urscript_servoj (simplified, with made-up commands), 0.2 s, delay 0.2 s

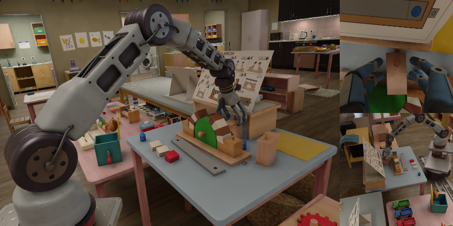R joints 47 47 75 0 40 92, 823 -552 109, 21 -23 -95, -75 -66 0, 58, tips 18 -37 146, 18 37 147, -18 37 147, -18 -38 147. Torso joints 332. Base. Camera -126 -319 472, 95 5 -31, 2 -100 -9
servoj([0.8171, 0.8214, 1.3046, -0.0064, 0.7034, 1.6023])
rq_move(138)
set_thumb([0.018, -0.037, 0.146])
set_index([0.018, 0.037, 0.147])
set_middle([-0.018, 0.037, 0.147])
set_ring([-0.018, -0.038, 0.147])
set_torso([0.332])
set_base([0.000, 0.000, 0.0000])

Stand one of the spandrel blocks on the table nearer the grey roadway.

servoj([0.8170, 0.8495, 1.3208, -0.0072, 0.6573, 1.6025])
rq_move(170)
set_thumb([0.018, -0.028, 0.147])
set_index([0.018, 0.029, 0.147])
set_middle([-0.018, 0.029, 0.147])
set_ring([-0.018, -0.030, 0.147])
set_base([0.000, 0.000, 0.0001])
